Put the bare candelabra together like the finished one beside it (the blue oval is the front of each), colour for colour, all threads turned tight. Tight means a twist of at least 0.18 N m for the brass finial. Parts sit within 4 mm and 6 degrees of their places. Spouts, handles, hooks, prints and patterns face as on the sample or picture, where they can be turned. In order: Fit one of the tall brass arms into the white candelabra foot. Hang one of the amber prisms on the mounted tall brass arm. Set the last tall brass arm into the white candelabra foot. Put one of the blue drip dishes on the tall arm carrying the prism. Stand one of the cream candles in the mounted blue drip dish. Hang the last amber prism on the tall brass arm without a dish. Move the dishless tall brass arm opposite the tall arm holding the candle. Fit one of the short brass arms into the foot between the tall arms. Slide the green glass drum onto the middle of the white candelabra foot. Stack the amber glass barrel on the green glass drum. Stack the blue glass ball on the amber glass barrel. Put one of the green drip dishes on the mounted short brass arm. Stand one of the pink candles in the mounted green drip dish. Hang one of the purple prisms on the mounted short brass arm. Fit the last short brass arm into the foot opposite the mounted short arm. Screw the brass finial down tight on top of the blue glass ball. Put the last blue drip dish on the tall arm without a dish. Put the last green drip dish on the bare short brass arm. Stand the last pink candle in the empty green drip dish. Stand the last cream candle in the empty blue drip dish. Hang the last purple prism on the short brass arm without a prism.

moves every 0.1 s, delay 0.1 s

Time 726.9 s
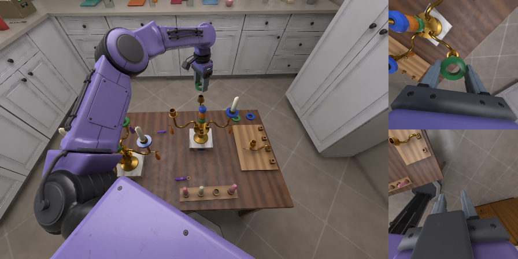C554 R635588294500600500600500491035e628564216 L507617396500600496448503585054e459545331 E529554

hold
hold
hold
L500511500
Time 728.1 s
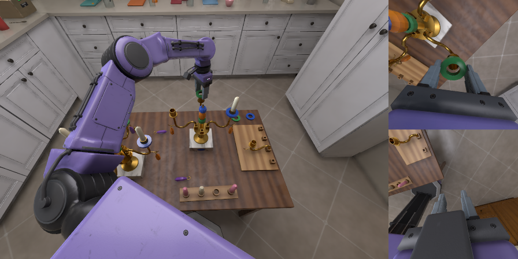C554 R635588294500600500600500491035e628564216 L508628396500600497448503586054e460549333 E529554

L500502500
L500504499
L500506499
L500507499
L500507500
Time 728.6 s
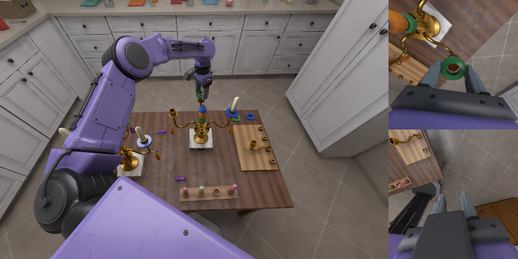C554 R635588294500600500600500491035e628564216 L508629396500600497448503586054e460549333 E529554

L500507500
L499507500
L499507499
L500507499
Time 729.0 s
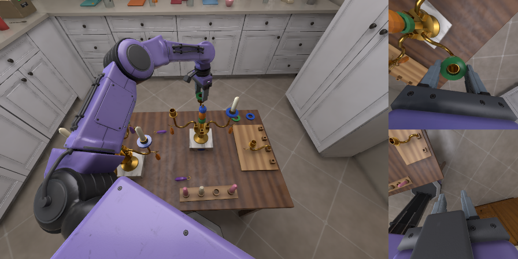C554 R635588294500600500600500491035e628564216 L508632396500600497448503586054e461550333 E529554

L500507500
L500507500
L500507500
L500507499
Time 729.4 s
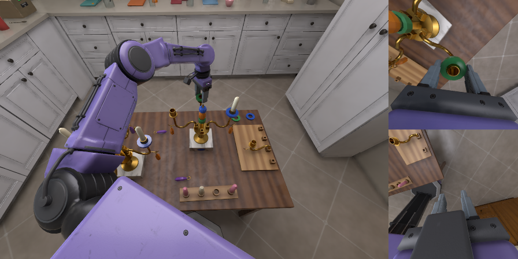C554 R635588294500600500600500491035e628564216 L508634396500600497448503586054e461551334 E529554

L500507499
hold
L500502500
hold
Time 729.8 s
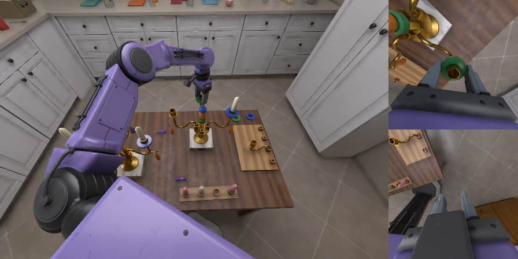C554 R635588294500600500600500491035e628564216 L508637395500600497448503586054e461552334 E529554

hold
L500501500500500500516
hold
hold
hold
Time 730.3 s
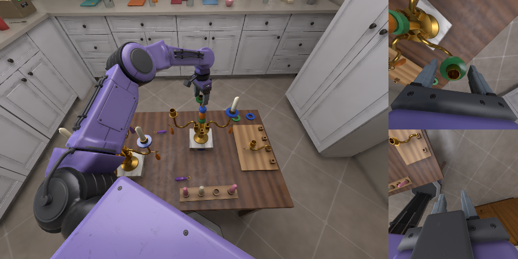C554 R635588294500600500600500491035e628564216 L508637395500600497448503586070e461552334 E529554

L500491500
L500477501e494492498
L498465500501504499500
L494461498502509497500
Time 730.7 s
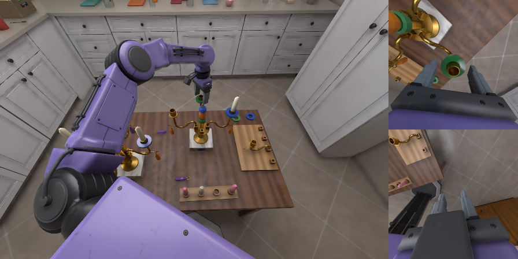C554 R635588294500600500600500491035e628564216 L508633396500600497449503586070e461551333 E529554

L488465492502518495500
L480473483503526492500
L475482473503532491474
L472490463503535489500
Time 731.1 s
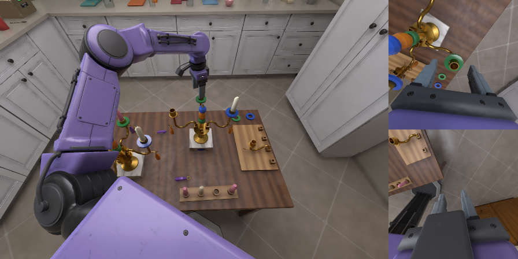C554 R635588294500600500600500491035e628564216 L503622392506600499469503595065e451543332 E529554

L473495454501536488500e428496485
L475498447500537488500e428507484
L477500442499537488500e432515483
L479502438498537489500e437521481
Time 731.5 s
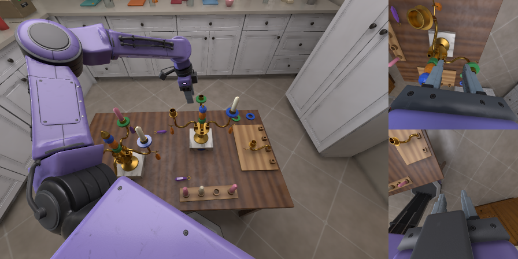C554 R635588294500600500600500491035e629564216 L495620377519598496511502599044e427540327 E529554

L480504434496537489500
L482506432494538490500
L484508430493538490500
L486509429492537491500
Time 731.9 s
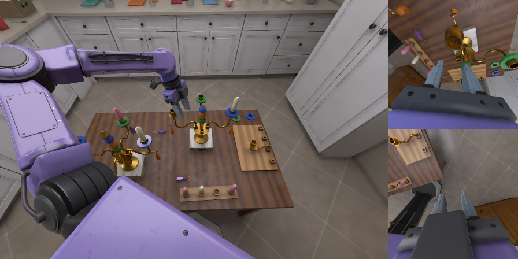C554 R635588294500600500600500491035e629564216 L488621355527595483552501585044e407548320 E529554

L488510428491537492500
L490512427490537493500
L492514428490538494500
L494516429489537495500
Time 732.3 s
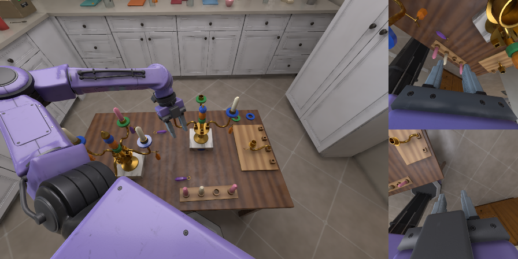C554 R635588294500600500600500491035e629564216 L485624331524590463583500555044e398556315 E529554

L496518430488537496500e514500513
L499520432487537497500e526494521
L502524436487537498500e542492530
L505528440487537500500
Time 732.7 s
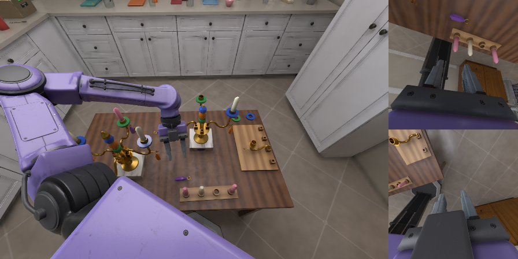C554 R635588294500600500600500491035e629564216 L484631307508583444599500515044e401557318 E529554

L508535447488537501500
L511542455488536502500
L511545466490531502500
L509543477492523502500
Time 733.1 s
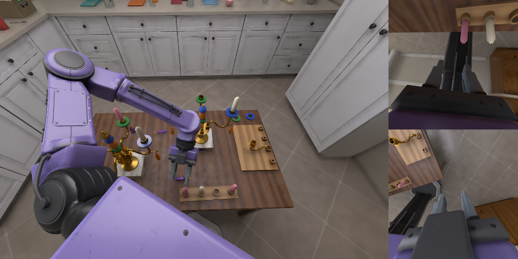C554 R635588294500600500600500491035e628564216 L487643290480574436596501471044e423556331 E529554

L505533488495514501500
L502520495
L500508498499503500500
hold
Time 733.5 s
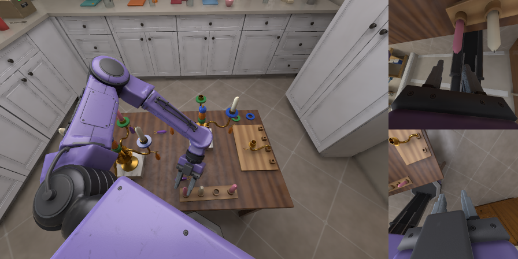C554 R635589294500600500600500491035e628564216 L488653286468570436590500456044e441563337 E529554

hold
hold
L501513502
L502525503e506518503
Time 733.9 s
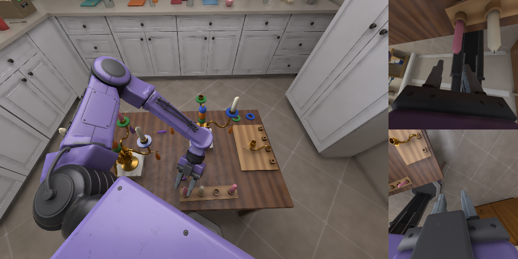C554 R635589294500600500600500491035e628564216 L488653286468570436589500455044e441563337 E529554

L501535503
L501537502501499500500
L500534501
L500527500
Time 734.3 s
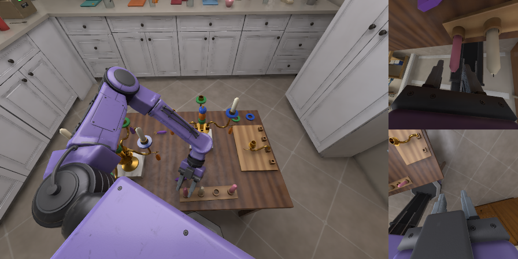C554 R635589294500600500600500491035e629564216 L489665287468569436589500455044e445571338 E529554

L500516500
hold
L500502500
hold
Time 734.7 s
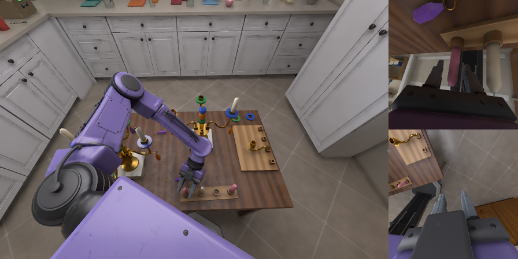C554 R635589294500600500600500491035e629564216 L489671287468570436590500456044e447575338 E529554

hold
L500500500500500500460
L500500500500500500460
L500500500500500500462
hold
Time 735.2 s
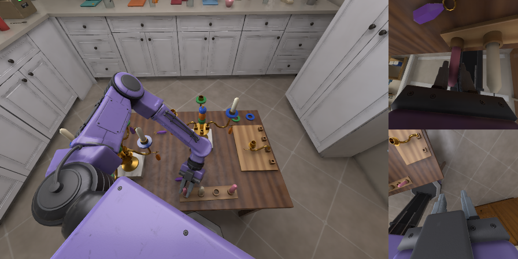C554 R635589294500600500600500491035e629564216 L489671287468570436590500456023e447575338 E529554

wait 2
L500487500
L500473500
L499456501500498500500
L497445503500495500500e470466495
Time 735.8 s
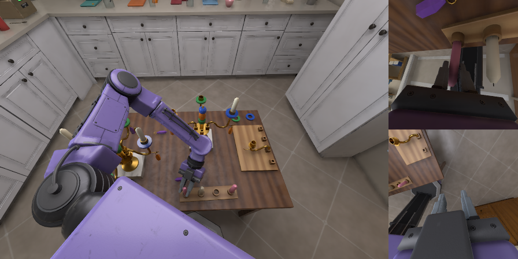C554 R635589294500600500600500491035e629564216 L489665287469570436590500456023e446573338 E529554

L493434511500489501500e454463489
L489429520499483501500
L487428533499478501500
L487432544498475501500
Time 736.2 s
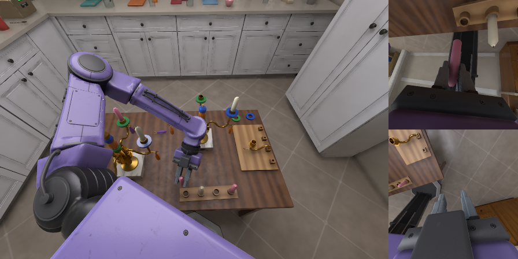C554 R635588294500600500600500491035e628564216 L486643291478571433595501469023e431559335 E529554

L489439554498473501500
L492446562499472501500
L497453569499471501500
L501459575499470501500
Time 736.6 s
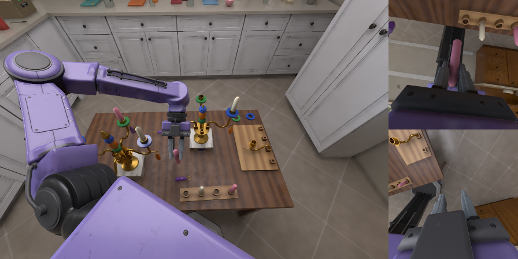C554 R635588294500600500600500491035e629564216 L483622310500570429600501501023e411553324 E529554

L505464579499470501500
L509469582499469501500e506495502
L513474583500469500500
L518478584500468500500
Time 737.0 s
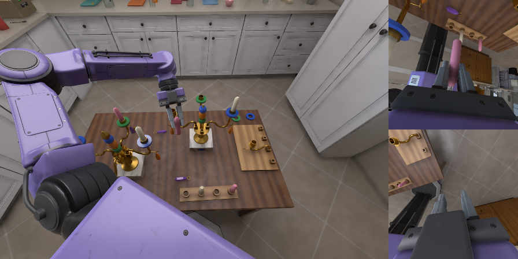C554 R635588294500600500600500491035e629564216 L485610336524570432594502535023e408551322 E529554

L523481585500467500500
L528485586500466501500
L533489585500465501500
L538493584500464500500
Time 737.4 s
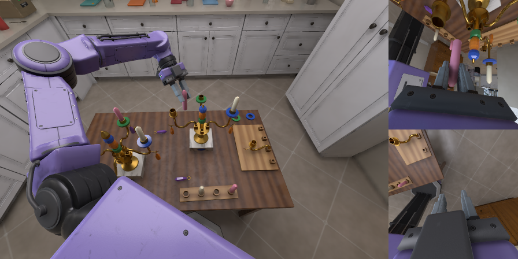C554 R635588294500600500600500491035e629564216 L493604364547569445574503567023e418549327 E529554

L543500578500463500500
L545507569500463500500
L539516550501468500500
L528521532501474500500
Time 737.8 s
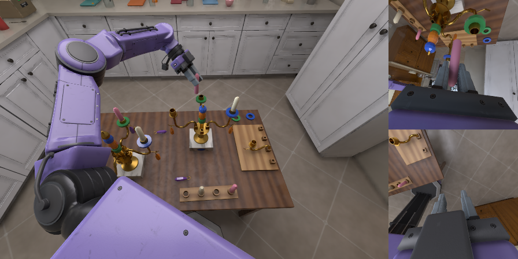C554 R635588294500600500600500491035e628564216 L506604389564569468541504591023e432551333 E529554

L515517517501484500500
L506510507
hold
L500502501500499500500
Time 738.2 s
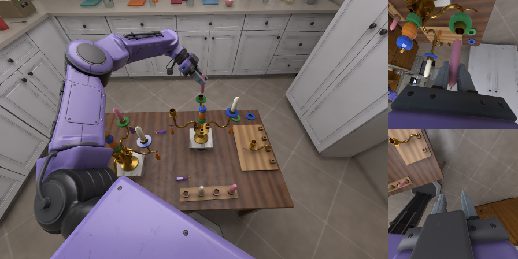C554 R635588294500600500600500491035e629564216 L512609395569569480524504597023e436552334 E529554

hold
hold
L500501500
L499503500
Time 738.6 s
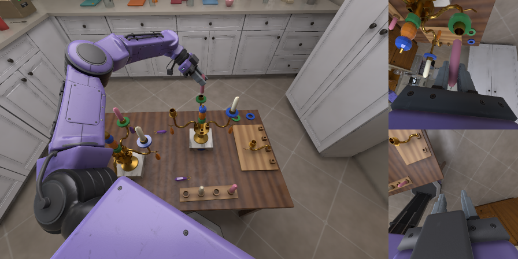C554 R635588294500600500600500491035e628564216 L512609396569569481523504597023e435552334 E529554

L498505501
L498506501
L498506501
L499507500
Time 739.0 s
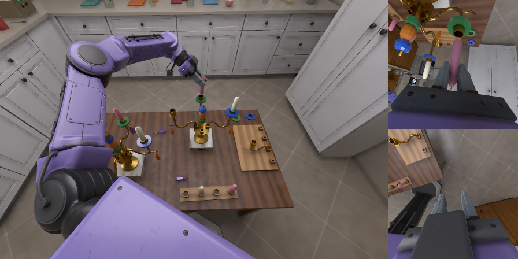C554 R635588294500600500600500491035e628564216 L511611396569569481523504597023e435553334 E529554

L499507500
L500507499
L500507499
L500508499
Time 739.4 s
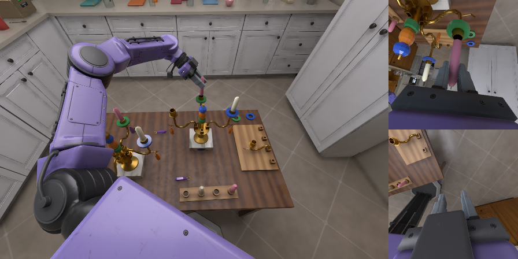C554 R635588294500600500600500491035e628564216 L511613396569569481523504597023e435554334 E529554

L499508500
L499507500
L500506500
L500507500
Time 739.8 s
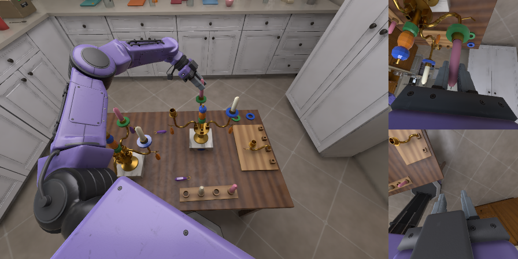C554 R635588294500600500600500491035e628564216 L511616396569569481523504597023e436555335 E529554

L500508499
L500509499
L500510499
L500511499
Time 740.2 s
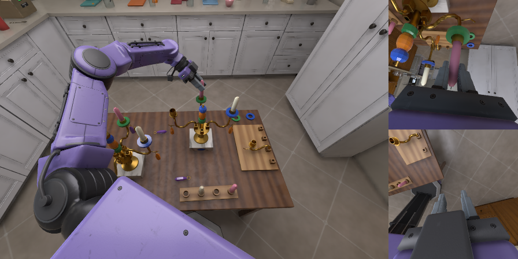C554 R635588294500600500600500491035e629564216 L511617396570569481523503597023e436556335 E529554

L500512499
L500512499
L500512499
L500512499
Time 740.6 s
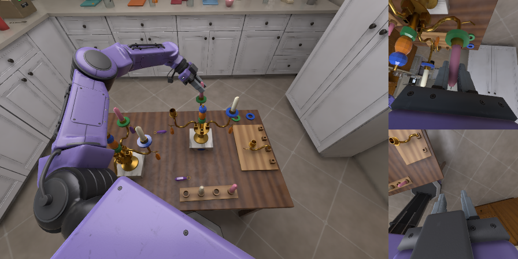C554 R635588294500600500600500491035e629564216 L511620396570569481523503597023e436556335 E529554

L500512499
L500512499
L500512499
L500512499
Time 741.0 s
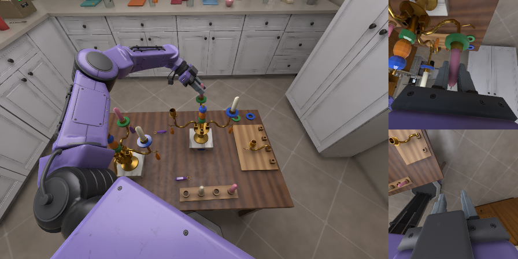C554 R635588294500600500600500491035e629564216 L511622396570569481523503597023e436558336 E529554

L500511499
hold
L500501501500500500500
hold
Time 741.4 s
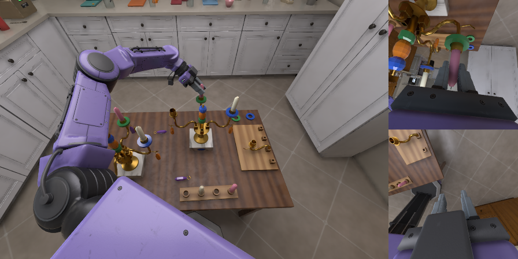C554 R635588294500600500600500491035e629564217 L511623396570569481523503597023e436558336 E529554

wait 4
L500500501500500500500
hold
hold
hold
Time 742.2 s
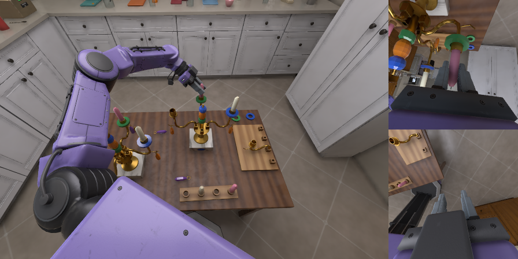C554 R635588294500600500600500491035e628564216 L511622396570569481523504597023e436558336 E529554

L500501501500500500511
hold
hold
hold
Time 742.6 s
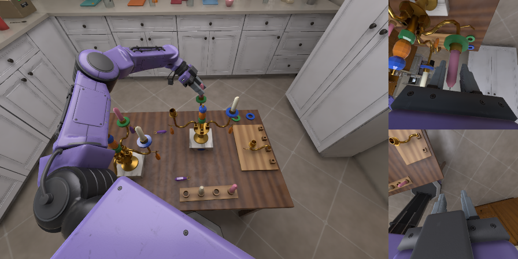C554 R635588294500600500600500491035e628564216 L511622396570569481523504597034e436558335 E529554

L500499499
L494494500
L487488502
L480481505
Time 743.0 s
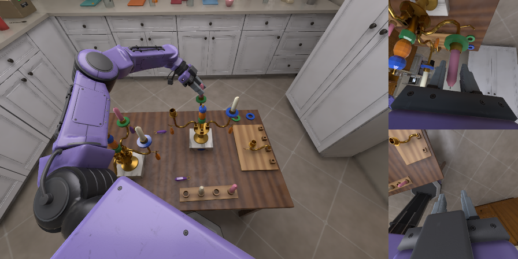C554 R635588294500600500600500491035e628564216 L510622396570569481523504597034e436558335 E529554

L476476506500501501500
L476476507
L480479506
L487486504500500500500
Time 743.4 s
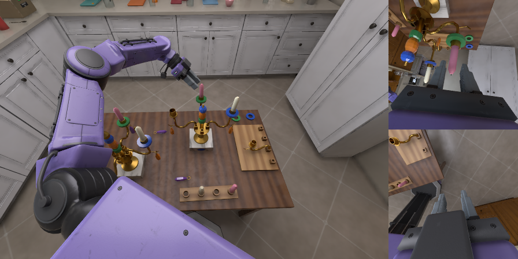C554 R635588294500600500600500491035e629564216 L502614398570569480524504597034e432555334 E529554

hold
hold
hold
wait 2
Le494508500
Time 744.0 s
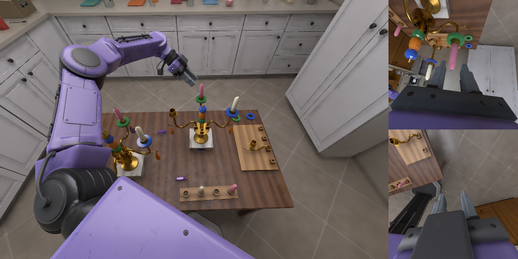C554 R635588294500600500600500491035e628564216 L500611399570569481523504597034e431555333 E529554

Le491513501
Le489517501
Le490518501
Le491519501
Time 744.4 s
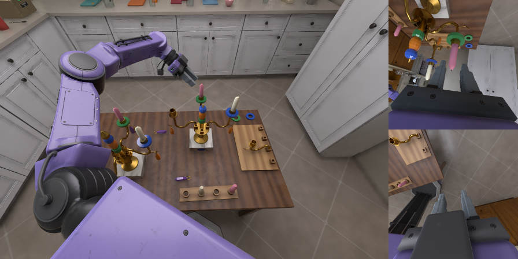C554 R635588294500600500600500491035e629564216 L500611399570569480524504597034e429558334 E529554

Le492517500
Le494515500
hold
hold
